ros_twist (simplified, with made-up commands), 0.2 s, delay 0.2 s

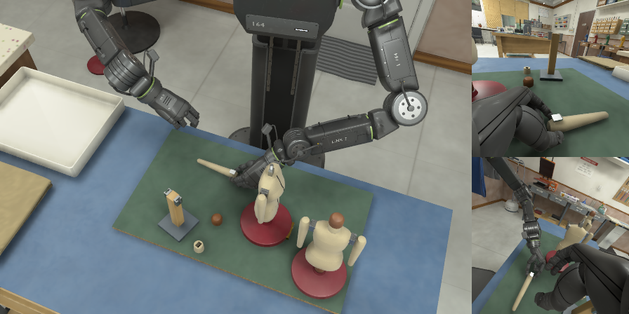R 433 -190 245, -29 11 -95, 34 94 0, 37, tips 13 15 104, 20 64 105, 5 64 105, -9 33 55, -18 33 50. L 436 -66 27, -19 -70 -68, -96 27 0, 11, tips 13 -21 104, 13 -53 105, 5 -37 61, -9 -34 55, -18 -33 49. Base. Camera 1164 92 1149, -57 -12 -81, -20 98 0

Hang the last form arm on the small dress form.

right_twist: {linear: {x: 0.000, y: 0.000, z: 0.000}, angular: {x: 0.00, y: 0.00, z: 0.00}}
right_gripper: {position: 0.037}
right_thumb: {thumb_x: 0.000, thumb_y: 0.000, thumb_z: 0.000}
right_index: {index_x: 0.000, index_y: 0.000, index_z: 0.000}
right_middle: {middle_x: 0.000, middle_y: 0.000, middle_z: 0.000}
right_ring: {ring_x: 0.000, ring_y: 0.000, ring_z: 0.000}
right_little: {little_x: 0.000, little_y: 0.000, little_z: 0.000}
left_twist: {linear: {x: 0.002, y: 0.025, z: 0.092}, angular: {x: 0.79, y: -0.19, z: 0.00}}
left_gripper: {position: 0.008}
left_thumb: {thumb_x: 0.000, thumb_y: 0.000, thumb_z: 0.000}
left_index: {index_x: 0.000, index_y: 0.000, index_z: 0.000}
left_middle: {middle_x: 0.000, middle_y: 0.000, middle_z: 0.000}
left_ring: {ring_x: 0.000, ring_y: 0.000, ring_z: 0.000}
left_little: {little_x: 0.000, little_y: 0.000, little_z: 0.000}
cmd_vel: {linear: {x: 0.000, y: 0.000}, angular: {z: 0.00}}
